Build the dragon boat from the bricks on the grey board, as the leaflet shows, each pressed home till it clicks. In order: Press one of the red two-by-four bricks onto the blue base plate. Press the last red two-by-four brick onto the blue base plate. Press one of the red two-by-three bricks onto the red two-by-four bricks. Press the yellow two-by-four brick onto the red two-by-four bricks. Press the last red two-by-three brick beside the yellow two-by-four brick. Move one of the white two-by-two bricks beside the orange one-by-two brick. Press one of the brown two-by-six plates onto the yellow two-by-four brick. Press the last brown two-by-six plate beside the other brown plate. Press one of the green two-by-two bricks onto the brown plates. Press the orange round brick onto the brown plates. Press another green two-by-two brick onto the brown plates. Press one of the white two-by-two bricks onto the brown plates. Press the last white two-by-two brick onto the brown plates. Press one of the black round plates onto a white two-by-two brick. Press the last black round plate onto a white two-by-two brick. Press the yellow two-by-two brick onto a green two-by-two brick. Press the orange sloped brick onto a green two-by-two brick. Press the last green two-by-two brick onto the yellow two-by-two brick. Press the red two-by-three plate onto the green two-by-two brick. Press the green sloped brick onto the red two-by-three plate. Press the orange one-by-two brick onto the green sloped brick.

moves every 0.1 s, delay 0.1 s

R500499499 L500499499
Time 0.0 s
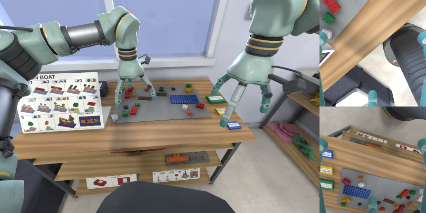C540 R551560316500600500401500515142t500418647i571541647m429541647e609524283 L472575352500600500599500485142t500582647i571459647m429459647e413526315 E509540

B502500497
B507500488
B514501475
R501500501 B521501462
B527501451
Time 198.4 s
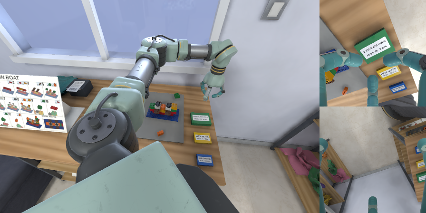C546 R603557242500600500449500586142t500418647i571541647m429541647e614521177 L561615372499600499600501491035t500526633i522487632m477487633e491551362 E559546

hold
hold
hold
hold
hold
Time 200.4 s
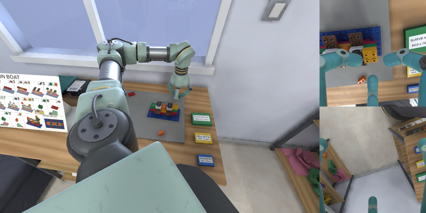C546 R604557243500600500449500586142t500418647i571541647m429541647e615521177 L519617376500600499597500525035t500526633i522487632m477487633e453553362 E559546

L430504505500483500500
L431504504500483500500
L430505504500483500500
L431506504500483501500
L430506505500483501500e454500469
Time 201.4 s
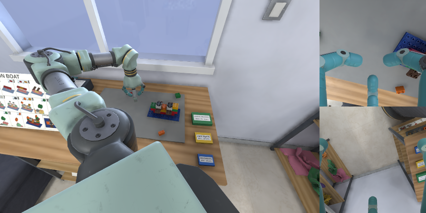C546 R604557243500600500449500586142t500418647i571541647m429541647e615521177 L460623381500600499572500570035t500526633i522487632m477487633e409553337 E559546

L431508505500483500500e476502471
Re501501502 L431509504500483500500e480504473
L431509505500483500500e483503476
L430509504500483501500e486504478
L431509505501483501500
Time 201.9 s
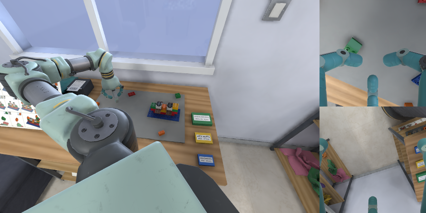C546 R604557243500600500449500586142t500418647i571541647m429541647e615521177 L431628383500600499551500586035t500526633i522487632m477487633e398554324 E559546

L432509504501483501500
L434509504501483500500
L440509503500485500500
L449509503500487500500e500510499
L462509502500492501500
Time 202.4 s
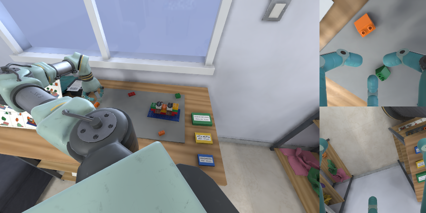C546 R605557243500600500449500586142t500418647i571541647m429541647e616521177 L403633385501600499529500596035t500526633i522487632m477487633e395556318 E559546

L474509501501495501500
L486506500
hold
hold
hold
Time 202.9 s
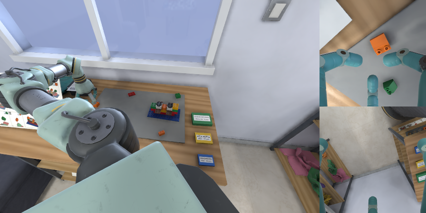C546 R605557243500600500449500586142t500418647i571541647m429541647e616521177 L394636386500600500523500597035t500526633i522487632m477487633e395559318 E559546

Lt500510504i494504502m506504502
hold
Li494504502m506504502
Lt500503502i493504502m507504502
Li493504502m507503502
Li493504502m507503502
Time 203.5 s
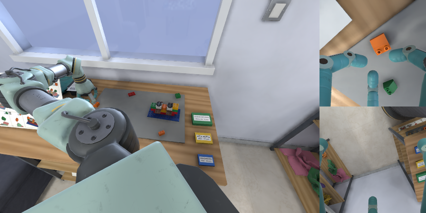C546 R605557243500600500449500586142t500418647i571541647m429541647e616521177 L394636386500600500523500597030t500536637i515492636m485492636e395559318 E559546

Li493504501m507504501
Li493504501m507504501
Li495503501m506504501
Li498501502m503502502
Lt500501501i500499503m500500503
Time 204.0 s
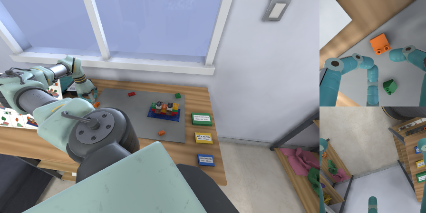C546 R605557243500600500449500586142t500418647i571541647m429541647e616521177 L394636386500600500523500597018t500536638i507497640m493496640e395559318 E559546

Li501499503m499499503
Li501498504m498498504
L500500499t500501502i502498504m498498504
L499506499t500502503i503498504m497498504
L498513499t500503504i503498503m497499503
L498520500500501500500t500504503
L498523500t500505503
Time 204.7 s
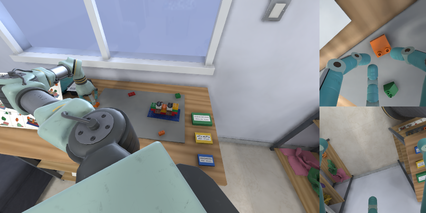C546 R605557243500600500449500586142t500418647i571541647m429541647e616521177 L394640386500600500524500597028t500540643i511493646m488493647e395561319 E559546

L499521500t500505503
L499516499t500506503
Lt500505502
L499503498t500504501
hold
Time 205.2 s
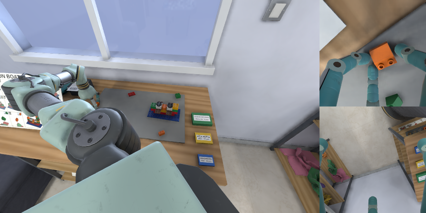C546 R605557243500600500449500586142t500418647i571541647m429541647e616521177 L394647387500600500524500597034t500548646i511493646m488493647e397565320 E559546

hold
L500498499
Lt500489500i499501500m502501500
Lt500483501
Lt500484500
Lt500484499
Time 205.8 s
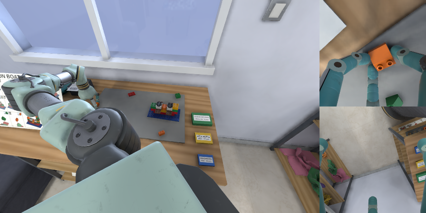C546 R605557243500600500449500586142t500418647i571541647m429541647e616521177 L393647387500600500524500597026t500538647i511493647m489493647e397565320 E559546

Lt500482498i498502500m501502499
Li498505499m502504498
Lt500485497i497509498m502508497
Li497514496m503513495
Li496517495m503516494
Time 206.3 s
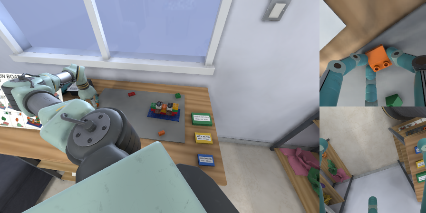C546 R605557243500600500449500586142t500418647i571541647m429541647e616521177 L393646387500600500524500597025t500532649i511490648m489490648e397565320 E559546

Li494517493m505517493
hold
hold
L500490500
L501481500
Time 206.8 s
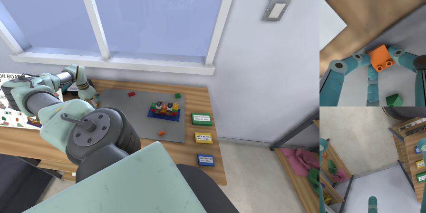C546 R604557243500600500449500586142t500418647i571541647m429541647e616521177 L393646387500600500524500597024t500536649i509493647m489494646e396565320 E559546

L506472499500502500500e497487498
L512470497500505500500
L521474496500514500500
L529481496500524500500
L536486497500532500500
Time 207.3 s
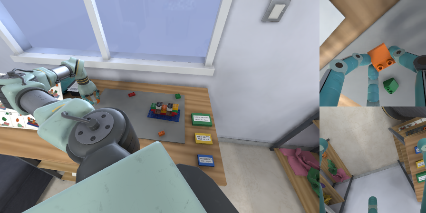C546 R605558243500600500449500586142t500418647i571541647m429541647e616522177 L399637386499600500537500593024t500537650i509494646m489495646e395559318 E559546

L538488498500536499500e502491505
L538489497499537499500e504492508
L537489497499537499500e504493507
L537489496500537500500
L537490496500537500500
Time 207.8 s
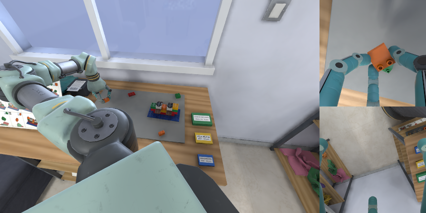C546 R604558243500600500449500586142t500418647i571541647m429541647e616522177 L416632385500600500580500561024t500537650i509494646m489495646e396554320 E559546

L538490496500537500500
L538490497500537499500
L538490497499537499500e509494513
L538490497499537499500e510496514
L538491496499537499500
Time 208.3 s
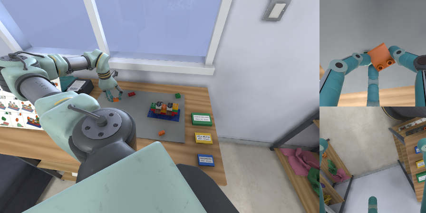C546 R604558243500600500449500586142t500418647i571541647m429541647e616521177 L430628384500600499599500515024t500537650i509494646m489495646e398550324 E559546

L537491496500537499500
L537492496500537499500
L538492496500537500500
L538493497500537500500e515498518
L538493497500537499500e515502518
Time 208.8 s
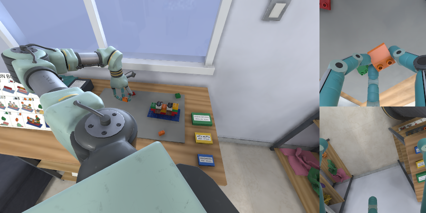C546 R604557243500600500449500586142t500418647i571541647m429541647e616521177 L447625383500600499592500461024t500537650i509494646m489495646e403547330 E559546

L538493497500537499500
L538493496500537499500
L538494496500537499500
L538494496500536499500
L539494497500536499500
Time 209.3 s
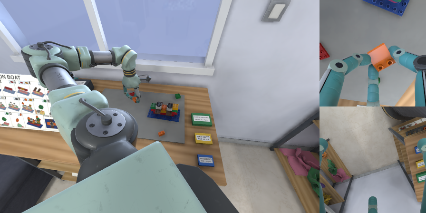C546 R604558243500600500449500586142t500418647i571541647m429541647e616522177 L463624382500600499557499418024t500537650i509494646m489495646e410548338 E559546

L538495497500537500500e523506520
L538495496500537500500e524508520
L538496496500537499500e525511520
L538496496500535499500e525508518
L535498497500533499500
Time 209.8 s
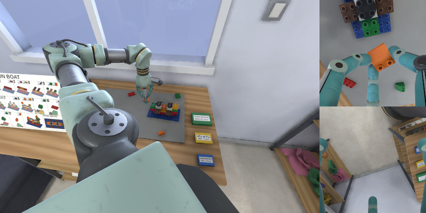C546 R604557243500600500449500586142t500418647i571541647m429541647e615521177 L481622381500600498501498400024t500537650i509494646m489495646e421550347 E559546

L528503497500525500500
L520506497500516500500
L510506498
hold
hold
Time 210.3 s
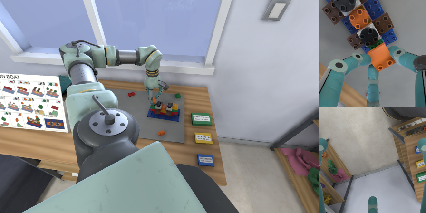C546 R604558243500600500449500586142t500418647i571541647m429541647e615521177 L489624381500600498478498403024t500537650i509494646m489495646e426552351 E559546

hold
hold
L500503501497500502500
L500508502495501504500
L500511502495501504500
L501511500
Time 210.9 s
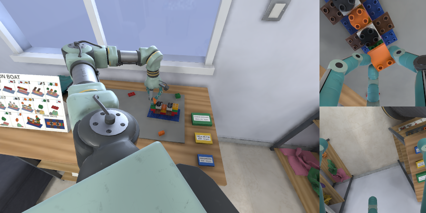C546 R604558243500600500449500586142t500418647i571541647m429541647e615521177 L489626381497600495477494403024t500537650i509494646m489495646e430553353 E559546

L500507499
L500503499
hold
hold
hold
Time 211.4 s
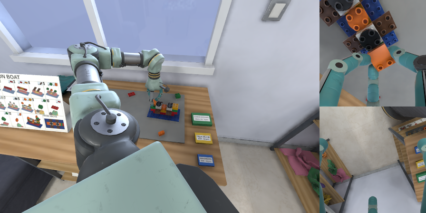C546 R604558243500600500449500586142t500418647i571541647m429541647e615521177 L489629382496600493477493403024t500537650i509494646m489495646e431554353 E559546

L500500498499500499500
L500501498499500498500
L500502498
L500502499
L500502499
L501501499
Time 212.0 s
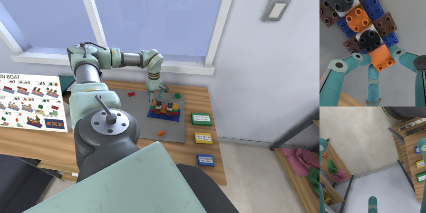C546 R604558243500600500449500586142t500418647i571541647m429541647e615521177 L489630382498600492477492403024t500537650i509494646m489495646e430554353 E559546

hold
L500499500
L498499500
L497500499
L498500498
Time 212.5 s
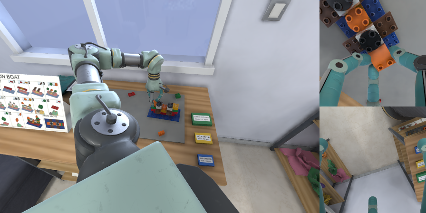C546 R604558243500600500449500586142t500418647i571541647m429541647e615521177 L490630382498600492477492403024t500537650i509494646m489495646e431554353 E559546

L499500497
L500500497
L501500498
L501503499
L500505499
L499507499
L499509498
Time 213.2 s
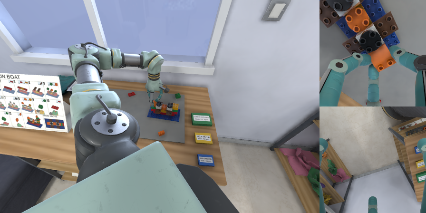C546 R604558243500600500449500586142t500418647i571541647m429541647e615521177 L490631382498600492477492403024t500537650i509495646m489495646e431554354 E559546

L499509499
L500510498
hold
L499508498
L499505498
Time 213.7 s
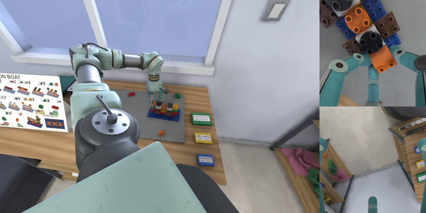C546 R604558243500600500449500586142t500418647i571541647m429541647e615522178 L490632382498600492477492403022t500538650i507495645m490496645e431554354 E559546

L499503498
L499500498
L499498498
hold
hold
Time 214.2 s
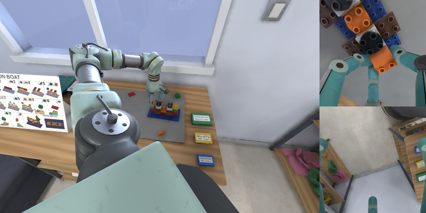C546 R604558243500600500449500586142t500418647i571541647m429541647e615521177 L489632382498600492477492403021t500538650i507495645m491496645e431554354 E559546

hold
Lt500512499i507496499m493496499
Lt500516498
Lt500516498
Lt500507499i507496499m494495499
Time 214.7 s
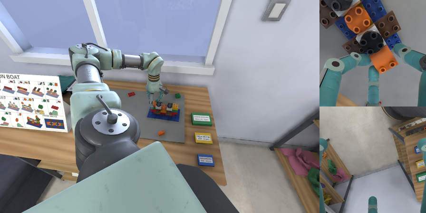C546 R604558243500600500449500586142t500418647i571541647m429541647e615521177 L489632382498600492477492403039t500551648i513493644m485493644e431554354 E559546

Lt500493499i509495501m491493501
Lt500488499i510495502m493495502
Lt500489499i507496503
Lt500494499m498499502
hold
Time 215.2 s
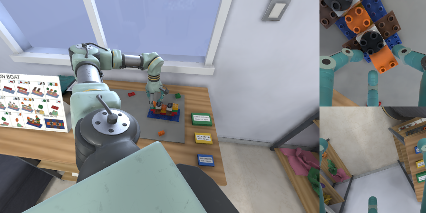C546 R604558243500600500449500586142t500418647i571541647m429541647e615521177 L489632382498600492477492403046t500542647i523487646m477487645e431554353 E559546

Lt500497500
Lt500496500
Lt500496500
hold
hold
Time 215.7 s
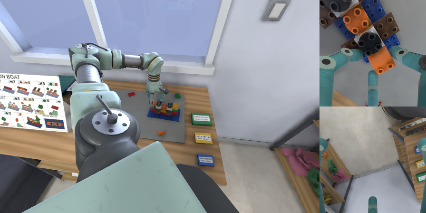C546 R604558243500600500449500586142t500418647i571541647m429541647e615521177 L489632382498600492477492403045t500538647i523487646m477487646e431554353 E559546

Lt500501499
L500493499t500500493i508496491m493495491
L500484499t500496489i505497486m496497486
L502476500t500493488i504498488
L505472502t500491492i497502494m503502494
L512475508500498500500i498501498m501501498
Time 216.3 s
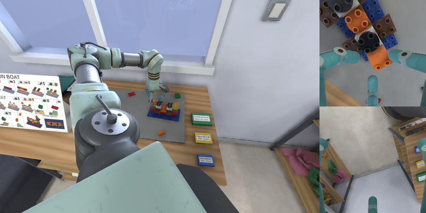C546 R604558243500600500449500586142t500418647i571541647m429541647e615521177 L490629382498600492477492403047t500534637i527485634m474485634e430554353 E559546

L522482517501494500500i496502499m504502499
L533492525502490501500t500497499
L541502532503486501500t500503502i493504497m507504497
L545511535503484501500t500505502i499501500m501501500
L547517537503483500500t500497498i498501499m502501499
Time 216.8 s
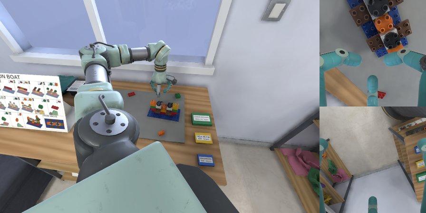C546 R604558243500600500449500586142t500418647i571541647m429541647e615521177 L502623392498600494489494401035t500528634i521488631m479488631e445558359 E559546

L547521536504483499500t500496498i502499501m498499501
L546524536504483499500i501499501
L543525534504483499500
L539525530504485500500
L531525524504488500500
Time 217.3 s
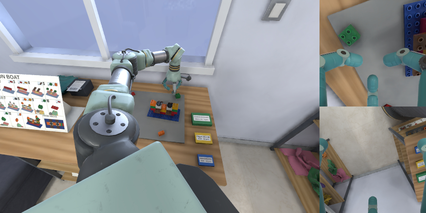C546 R604558243500600500449500586142t500418647i571541647m429541647e615521177 L521633407500600497514497401035t500526632i522487632m478487632e471566363 E559546

L521527516503492500500
L510527509502495500500m500500501
L504524503
L501516500
L500508499
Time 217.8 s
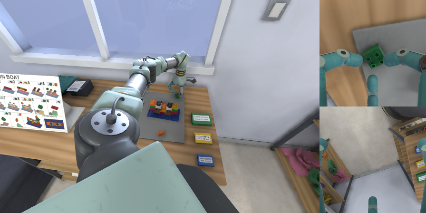C546 R604558242500600500449500586142t500418647i571541647m429541647e615521177 L528645413499600499524499403035t500526633i522487632m478487633e483572362 E559546

hold
hold
hold
Lt500496500i497502500m504502500
Lt500495500i496503500m505503500
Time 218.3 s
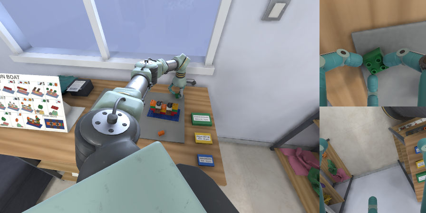C546 R604558242500600500449500586142t500418647i571541647m429541647e615521177 L528647414500600500524500403035t500526633i522487632m478487633e483573361 E559546

hold
Lt500499499i498501499m503502498
Lt500497497i495503496m505503496
Lt500495496i492505494m508505494
L500497498
L499488497
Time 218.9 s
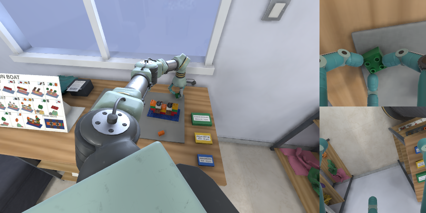C546 R604558243500600500449500586142t500418647i571541647m429541647e615521177 L528646414499600500524500403032t500525633i521488633m479488633e483573361 E559546

L499478496
L498469491i492504496
L496465484500502499500
L493464470500507500500
L490464458500513500500
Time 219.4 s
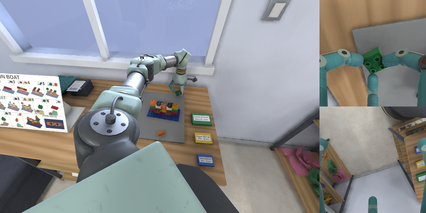C546 R604558242500600500449500586142t500418647i571541647m429541647e615521177 L528637411500600500523500403032t500525633i521488633m479488633e474567363 E559546

L488465447500517500500
L488466442499519500500
L487470439499519500500
L488474441499519500500
L488482446499517500500
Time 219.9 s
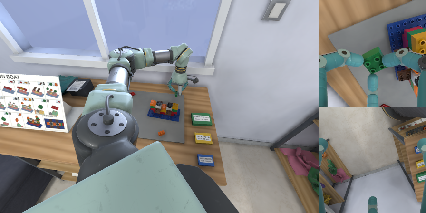C546 R604558243500600500449500586142t500418647i571541647m429541647e615521177 L523623389500600501498501400032t500525633i521488633m479488633e456560362 E559546

L490490454499514500500
L493499466499509500500
L495505477499505500500
L498506487
hold
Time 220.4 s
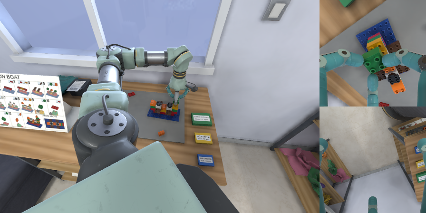C546 R604558243500600500449500586142t500418647i571541647m429541647e615521177 L520621374500600500482500402032t500525633i521488633m479488633e450559361 E559546

hold
hold
L500501499500502501500
L500504500500503501500
L500505500500503501500
L499502499500502500500
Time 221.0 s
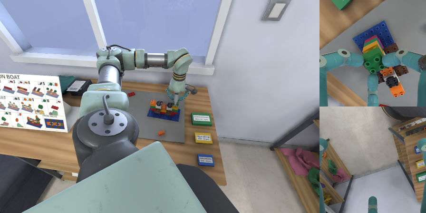C546 R604558243500600500449500586142t500418647i571541647m429541647e615521177 L520623372500600500480500402032t500525633i521488633m479488633e451559361 E559546

hold
hold
hold
L500500499
L500501500
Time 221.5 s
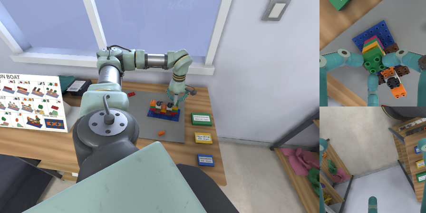C546 R604558243500600500449500586142t500418647i571541647m429541647e615521177 L520624372500600500478500402032t500525633i521488633m479488633e451559361 E559546

hold
L499501499
L500500498
L500500498
L500499499
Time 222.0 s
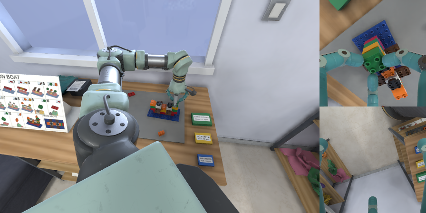C546 R604558243500600500449500586142t500418647i571541647m429541647e615521177 L520625373500600500478500402032t500525633i521488633m479488633e451560361 E559546

L499499500
hold
L498499499
L498499498
L499499497
L500500498
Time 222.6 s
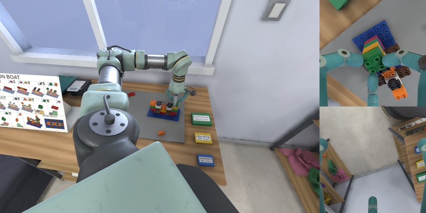C546 R604558243500600500449500586142t500418647i571541647m429541647e615521177 L520625373500600500478500402032t500525633i521488633m479488633e450560361 E559546

L501500498
L501503499
L500506499
L500509499
L499511499
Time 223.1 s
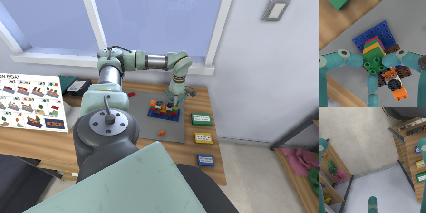C546 R604558243500600500449500586142t500418647i571541647m429541647e615521177 L520626373500600500478500402033t500524632i521487633m479487633e451560361 E559546

hold
L500507499500500500500
L500505499
L500502499
L500500499
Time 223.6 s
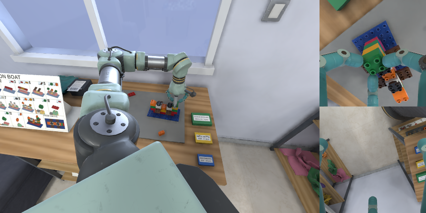C546 R604558243500600500449500586142t500418647i571541647m429541647e615522178 L520627373500600500478500402033t500525631i521488632m479488632e451560362 E559546

L500498499
L500497499
hold
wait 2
Lt500497499i496502498m504502498
L499497499t500500499i499500500m501500500
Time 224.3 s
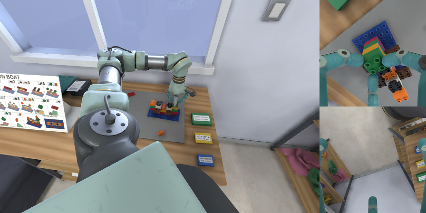C546 R604558243500600500449500586142t500418647i571541647m429541647e615521177 L520626373500600500478500402033t500525632i521488633m479488633e451560361 E559546

Lt500501500i501499500m499499500
L499495499
L498490499t500501500
L495484501
L488483506500499500500
L478486512500497500500
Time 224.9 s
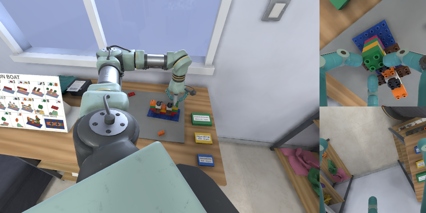C546 R604558243500600500449500586142t500418647i571541647m429541647e615521177 L519623373500600500478500402035t500526632i522487633m478487633e449559361 E559546

L466491520500494500500t500500501
L455495526500490500500
L448499531500488500500
L445502533500486500500
L444505533501486500500
